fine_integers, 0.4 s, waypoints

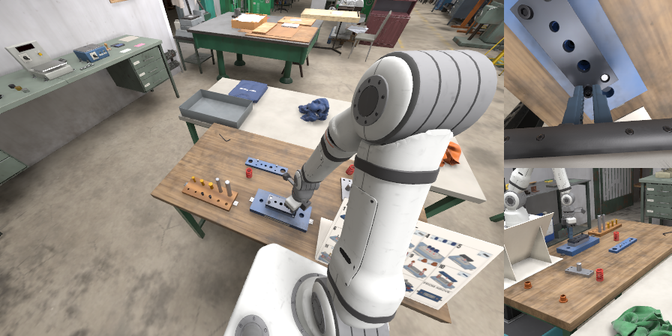R 349 147 86, -1 -2 -100, 89 -46 0, 11. Base. Camera -9 182 767, 56 26 -78, 42 -91 0
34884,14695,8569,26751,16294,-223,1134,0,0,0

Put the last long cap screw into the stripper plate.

35124,14685,8448,31232,2143,-206,0,9,0,1
